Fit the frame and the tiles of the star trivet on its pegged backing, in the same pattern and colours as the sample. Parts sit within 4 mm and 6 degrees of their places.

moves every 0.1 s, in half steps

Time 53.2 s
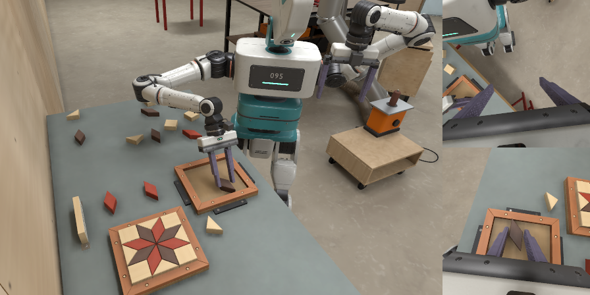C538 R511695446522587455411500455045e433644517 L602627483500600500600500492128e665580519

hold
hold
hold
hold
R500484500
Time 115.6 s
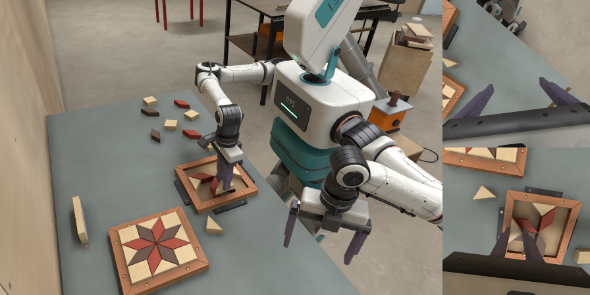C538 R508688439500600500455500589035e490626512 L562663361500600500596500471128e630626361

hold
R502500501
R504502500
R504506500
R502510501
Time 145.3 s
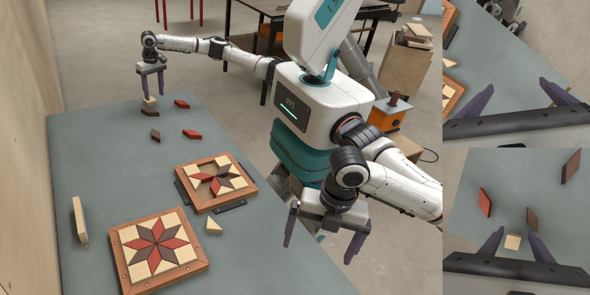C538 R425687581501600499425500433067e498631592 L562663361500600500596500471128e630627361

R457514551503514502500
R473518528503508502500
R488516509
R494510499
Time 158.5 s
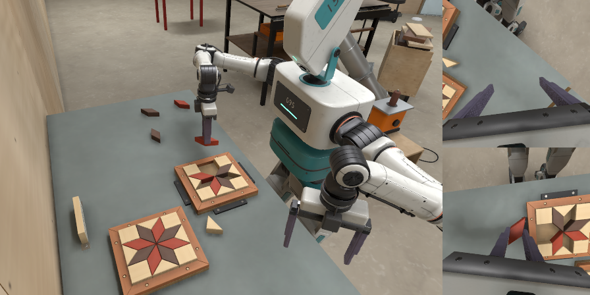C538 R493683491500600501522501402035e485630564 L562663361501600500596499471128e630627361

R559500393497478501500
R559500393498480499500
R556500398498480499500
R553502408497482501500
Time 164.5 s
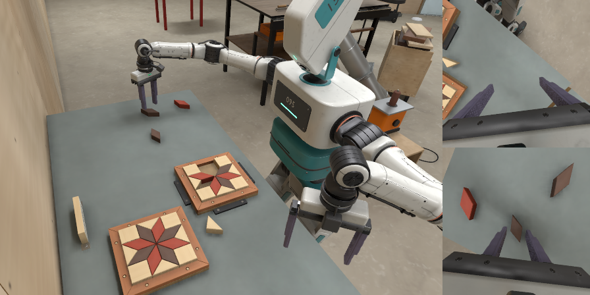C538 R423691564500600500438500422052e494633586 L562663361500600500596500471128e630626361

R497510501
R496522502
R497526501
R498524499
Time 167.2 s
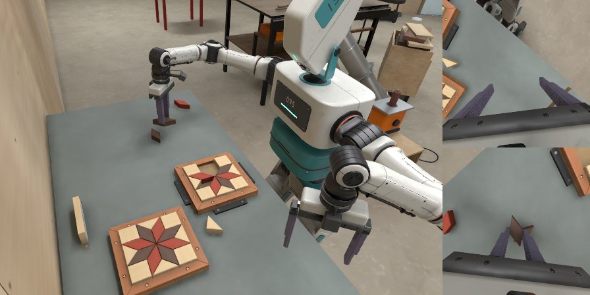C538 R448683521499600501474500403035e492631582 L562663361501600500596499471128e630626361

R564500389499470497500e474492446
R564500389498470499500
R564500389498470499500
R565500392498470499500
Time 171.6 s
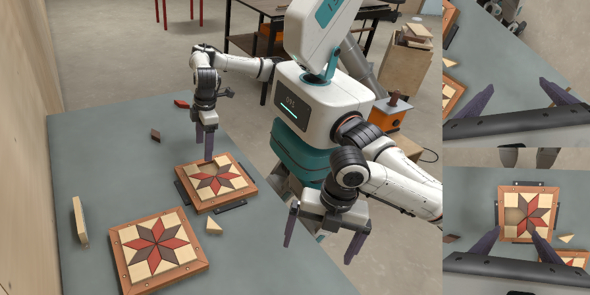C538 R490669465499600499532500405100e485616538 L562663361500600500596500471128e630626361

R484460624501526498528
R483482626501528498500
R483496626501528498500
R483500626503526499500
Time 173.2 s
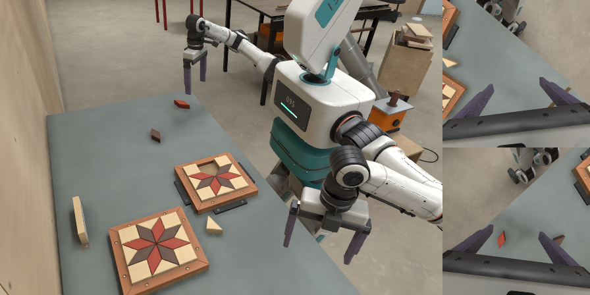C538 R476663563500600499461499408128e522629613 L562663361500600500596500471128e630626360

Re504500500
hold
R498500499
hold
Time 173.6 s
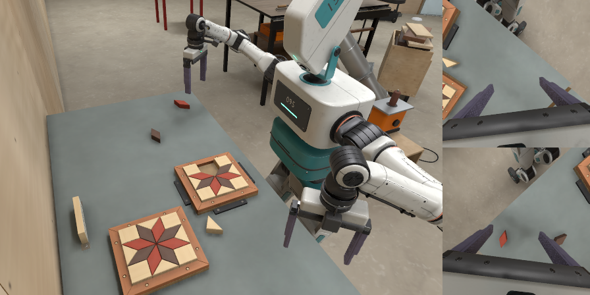C538 R476663564500600500460500408128e522629613 L562663361500600500596500471128e630627360

L498498499499498502500
L495496497497494501500
L488492493494488499500
L479486489490480496500e474476496
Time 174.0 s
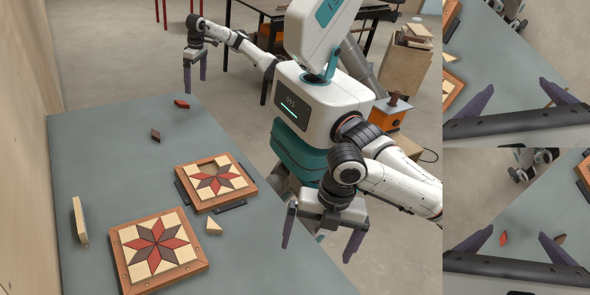C538 R476663564499600500460500408128e522629613 L560662360501600497597498477128e629625360

L467482489488474497500e461472495
L456480491487472499500e454468495
L444480496486468500500e444466496
L431486504485466502500e431468497
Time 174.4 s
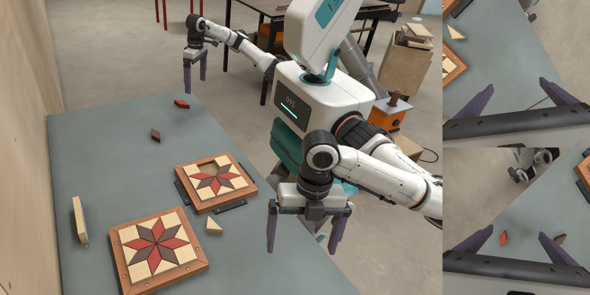C538 R476663564499600500460500408128e522629613 L549658358504599487600496501128e618618359

L417492516485466505500e418476499
L408500530488466509500e409486502
L402512545492466509500e404498506
L399522560498466511500e399510510
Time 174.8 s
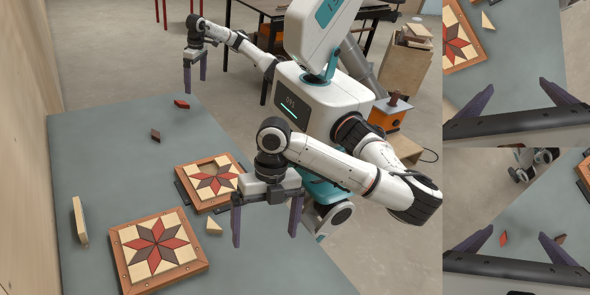C538 R476663564499600500460500408128e522629613 L528659367504598480596502528128e598614360

L402532574504468512500e402524514
L410540581507470511500e408536518
L420544587510470511500e412544523
L431546589514472508500e423548525
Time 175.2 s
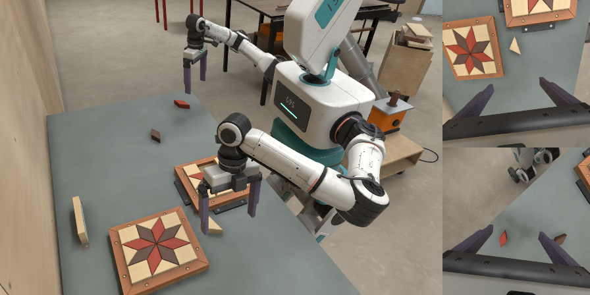C538 R476663564500600500460500408128e522629613 L509668385501599487586506550128e576621364

L444544583516474505500e438548525
L458538575517478503500e450542523
L468532563514482504500e465538518
L478524547511486502500e474532515
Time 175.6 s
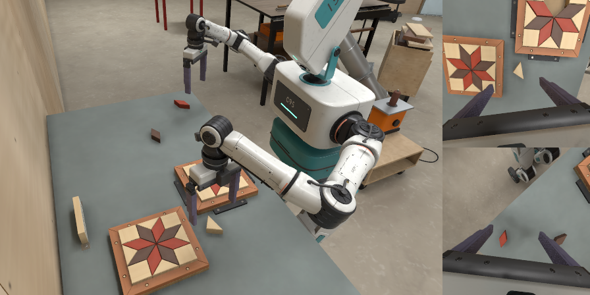C538 R476663564499600500460500408128e522629613 L500676401500600498577501564128e564631369

L488514530507492500500e488520509
hold
L499500502
hold
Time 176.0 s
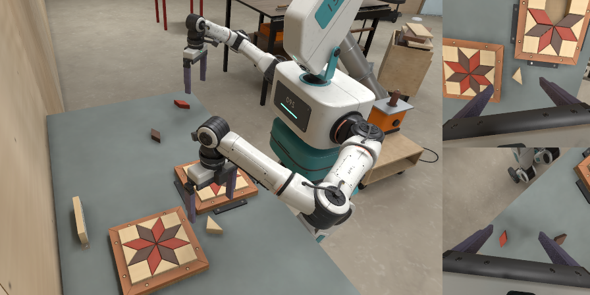C538 R476663564500600500460500408128e522629613 L499677403500600500575500566128e562633371

hold
L500508500500500500460
L501518498500500500460e508498495
L503530499500500500460e512498491
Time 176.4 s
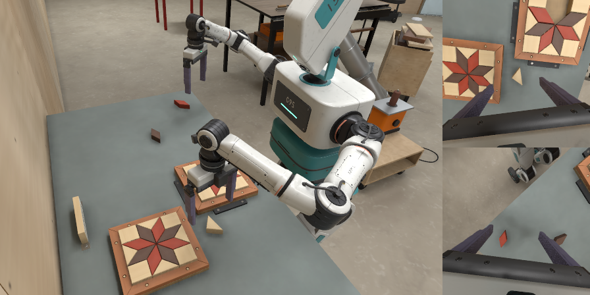C538 R476663564500600500460500408128e522629613 L499680403500600500575500566128e563633370

L502540501e513508494
L502548501e508518495
L500550500502500501460e508524495
L500546500501500503464e508518495
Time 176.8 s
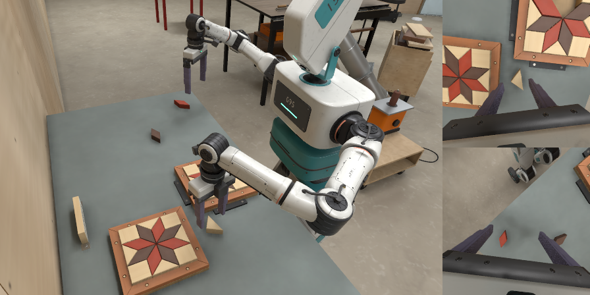C538 R476663564500600500460500408128e522629613 L499690403500600500575500566059e565636369

L500540500e507518497
L500532500e503516499
L500526500
L500518500
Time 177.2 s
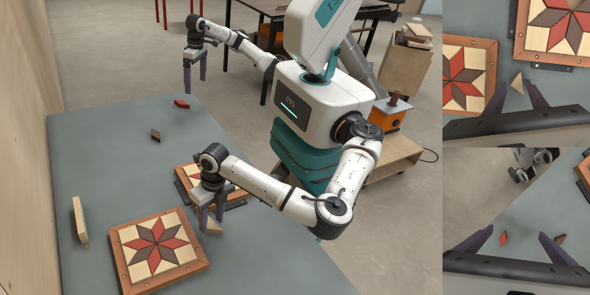C538 R476663564500600500460500408128e522629613 L499697403499600500575501566052e566640369

L500512500
hold
L500502500
L500500500500500500473
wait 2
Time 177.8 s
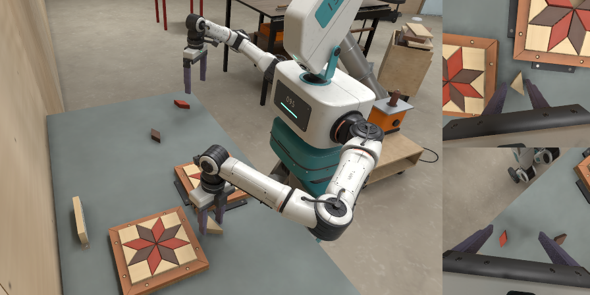C538 R476663564500600500460500408128e522629613 L499698403499600500575501566052e566640369

hold
hold
hold
hold
hold
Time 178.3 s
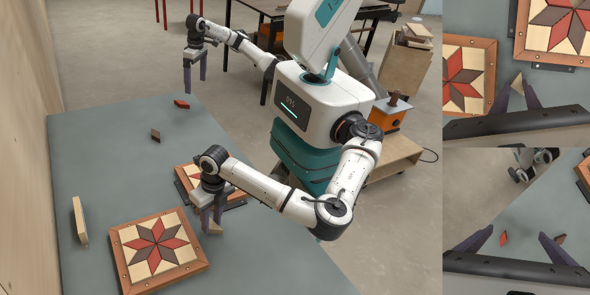C538 R476663564500600500460500408128e522629613 L499698403499600500575501566035e566641369

L500484500
L499466502
L500444507500498500500
L499434516501492498500
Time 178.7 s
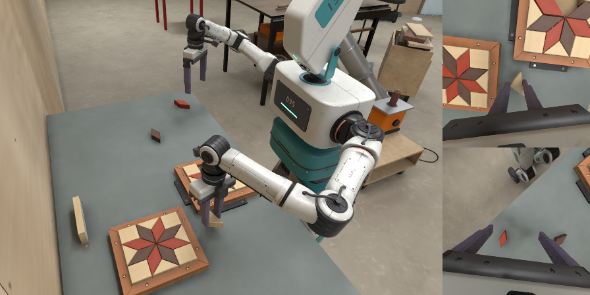C538 R476663564500600500460500408128e522629613 L499689404499600500574501567035e565637369

L496450540501478498500e474470515
L493474564498462499500e469464523
L491490591498448499500e458474533
L490496611502438501500e444488548
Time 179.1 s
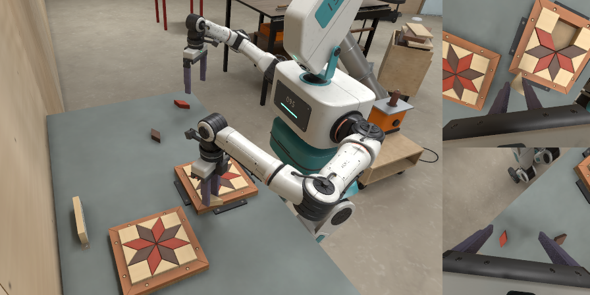C538 R476663564499600500460500408128e522629613 L498683421500600500549500587035e558631374

L490500619502434501500e442492556
L490500619502432501500
L489500620502430501500
L489500620502432501500
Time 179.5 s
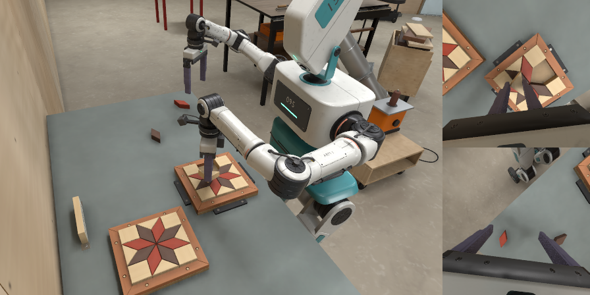C538 R476663564500600500460500408128e522629613 L495684448500600500499500600035e544629389

L490500614502434501500
L490502602502440501500
L493510580500454500500
L494518555500468500500
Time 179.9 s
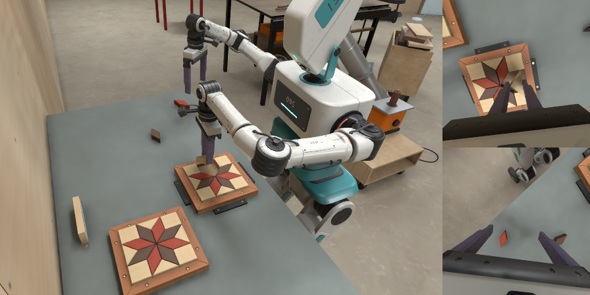C538 R476663564499600500460500408128e522629613 L493685468500600499460501592035e535628405

L496522528502482501500
L499520509
hold
L500502500
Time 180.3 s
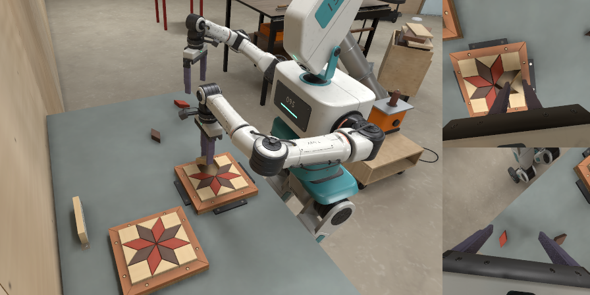C538 R476663564499600500461500408128e522629613 L493688471499600500455500589035e534630408

hold
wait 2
L499502502501498498500
L499504502
L499506502
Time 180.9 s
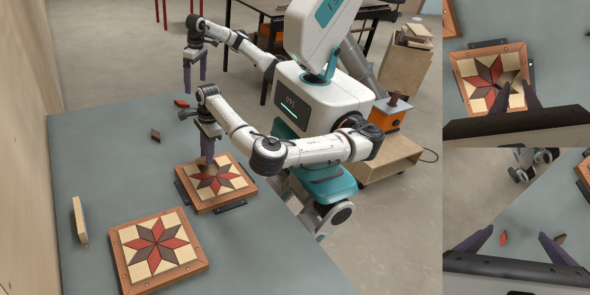C538 R476663564500600500460500408128e522629613 L493689471500600500455500589035e534630408

L502508501
L502510501
L500512500
L498512499
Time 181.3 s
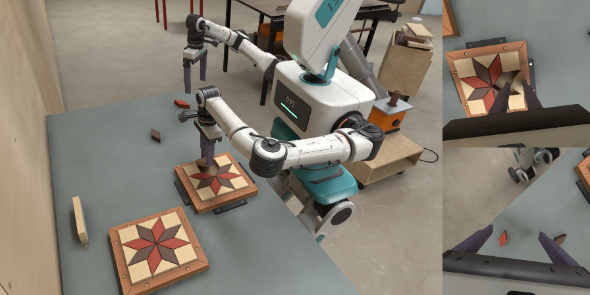C538 R476663564500600500460500408128e522629613 L493691471500600501455500589035e534631408

L498512499
L500510500
L500510500
L500510500
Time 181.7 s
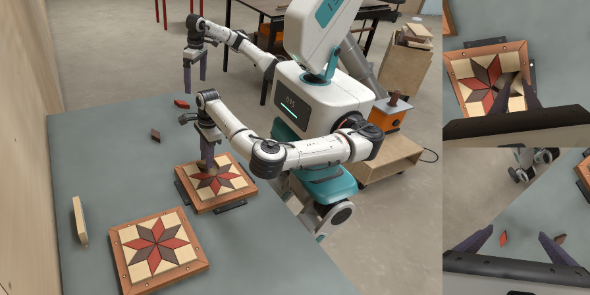C538 R476663564500600500460500408128e522629613 L493694471500600500455500589035e534632408

L500510500
L500508500
L500506500500500500510
L500504500500500500506
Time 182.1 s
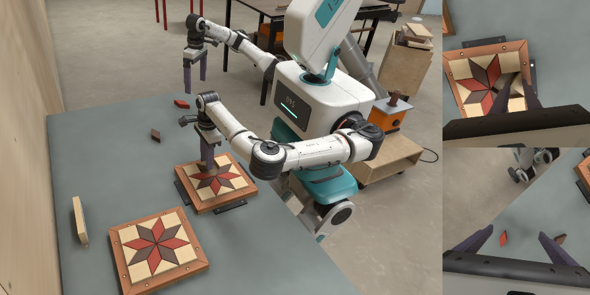C538 R476663564499600500460500408128e522629613 L493695471500600500455500589035e534633408

hold
hold
hold
hold
R492500509500506500460 L500484500
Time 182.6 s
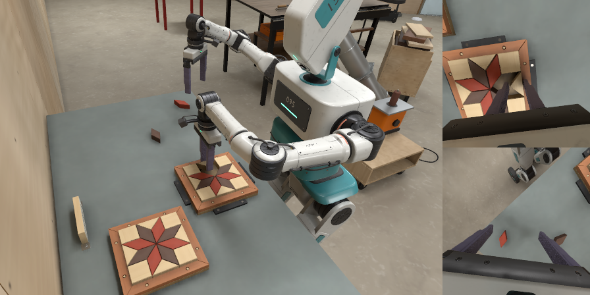C538 R476663564500600500460500408128e522629613 L493696471500600500455500589041e534633408

R482502522500514500460 L502462497500500500540
R467512541500526500460 L510432485500500500540
R452528558500538500500 L520408468500500500540
R442556567500546500460 L535398444500500500540e532430449
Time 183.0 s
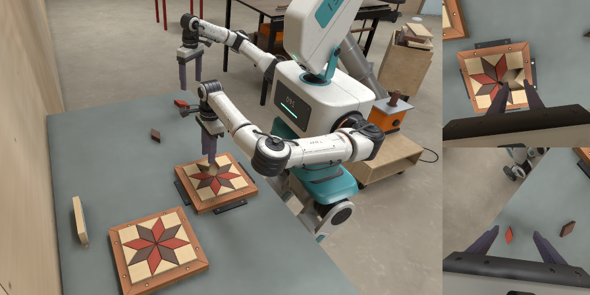C538 R469666572500600500443500418087e523630614 L495681467500600501455499589041e536626405

R439580571500546500465 L550400420498500499540e552418428
R451592559502536501500 L560422403498500499540e567434415
R466590540502526501500 L566450395499500497540e578458409
R482568522501514503500 L569476390499500497530e589470410
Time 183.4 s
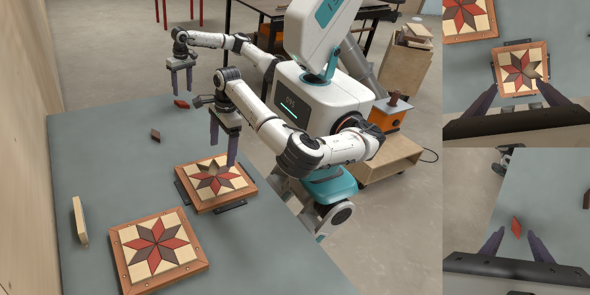C538 R458685585501600500423501437054e525633614 L508664447499600500455499589118e550612386

R493542507 L569494390e594490413
R500518500 L569500392
R500506500 L569502392
L569502390
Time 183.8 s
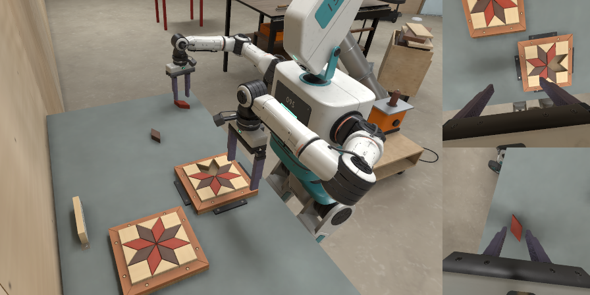C538 R457691586500600500422500438052e526634615 L523663423499600500455499589128e572613368

R500500500500502500500 L569502390
L569502390
L569504390
L569504390
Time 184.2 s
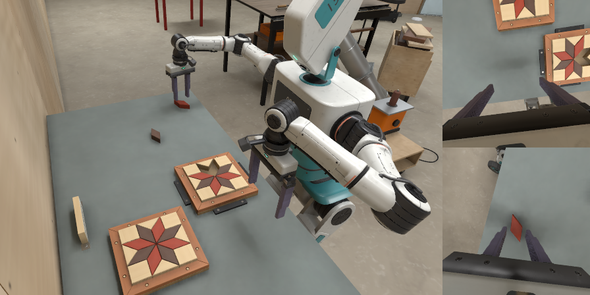C538 R457691586500600500421500439052e526634615 L538663399499600500455499589128e597621358

L568502391
L568502391
L567502393
L557502408
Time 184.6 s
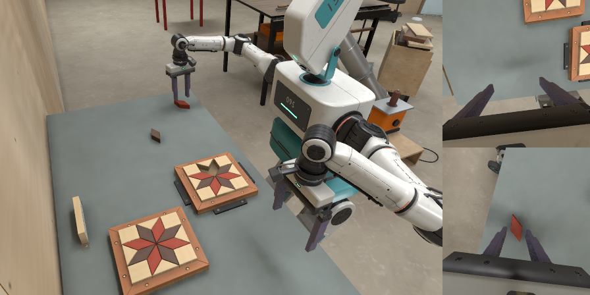C538 R457691586500600500421500439052e526634615 L553663376499600501455499589128e619628358

L547502425
Re499500502 L536502442e541502509
L526500458e529496511
L516500475e515498507
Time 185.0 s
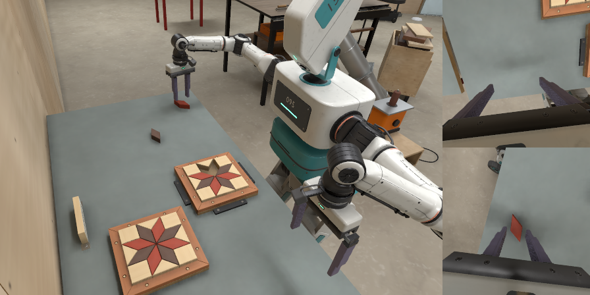C538 R457691586500600500421500439052e526634615 L561663363500600500455500589128e629629360

L506502490
hold
L500500500500500500500
hold
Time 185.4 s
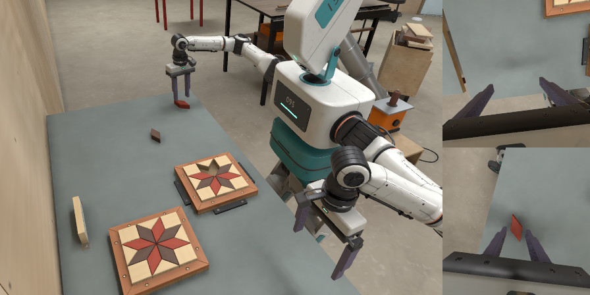C538 R457691586500600500421500439052e526634615 L562664361500600500455500589128e630629360

hold
R500510500500498500500
R498522499
R500526500
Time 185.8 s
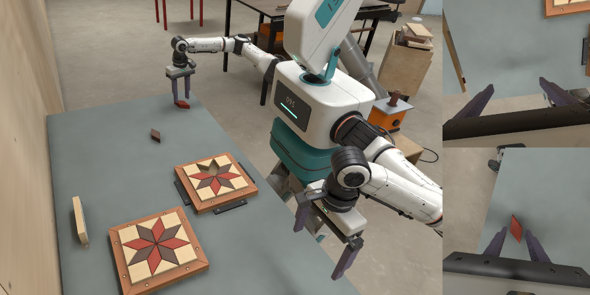C538 R457694586500600500422500438052e526634615 L562664361500600500455500589128e630629360

R500524500
R500520500
R500514500
hold
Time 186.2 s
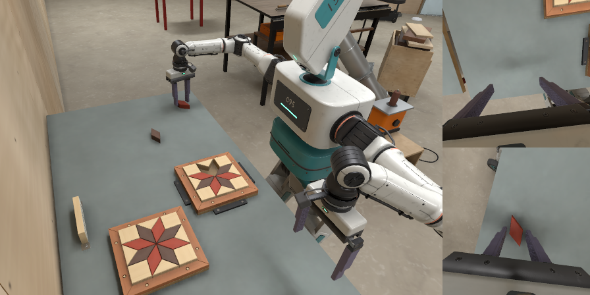C538 R457698586500600500422500438052e526634615 L562664361500600500455500589128e630629360

hold
R500500500500500500473
hold
hold
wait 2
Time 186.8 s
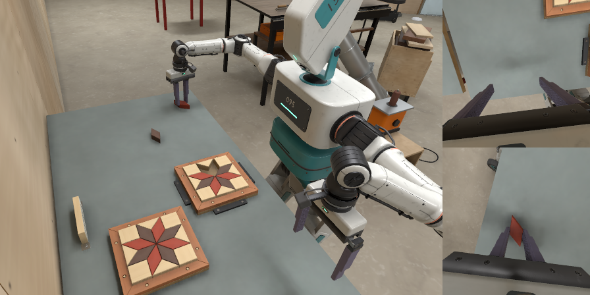C538 R457698586500600500422500438035e526634615 L562664361500600500455500589128e630629360

hold
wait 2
R501484498
R503464492500502500500
R510444473500506500500
